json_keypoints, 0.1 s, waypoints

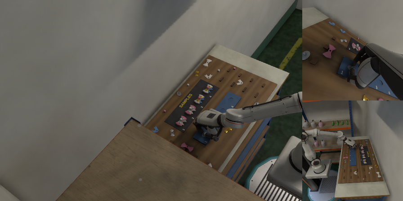R 539 233 865, 4 2 -100, 99 -10 4, 3, tips 24 49 154, 25 84 156, 9 63 92, -15 60 82, -31 58 74. Base. Camera 73 996 2332, 45 -42 -79, -78 -62 -12
{"arm": {"points": [533.3, 231.0, 985.2, 527.4, 234.2, 864.9, 549.9, 232.0, 865.8], "thumb": [24.2, 49.4, 153.9], "index": [25.5, 83.7, 155.8], "middle": [9.5, 63.0, 92.0], "ring": [-14.5, 59.6, 81.8], "little": [-31.1, 57.8, 74.3]}, "base": [0.0, 0.0, 0.000]}

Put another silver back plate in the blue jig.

{"arm": {"points": [534.1, 231.2, 1000.3, 526.1, 234.4, 879.9, 551.2, 231.8, 880.8], "thumb": [24.4, 47.2, 153.9], "index": [24.7, 86.0, 156.9], "middle": [8.9, 61.6, 102.1], "ring": [-14.6, 57.5, 90.2], "little": [-30.2, 56.1, 80.7]}, "base": [0.3, -0.6, 0.000]}
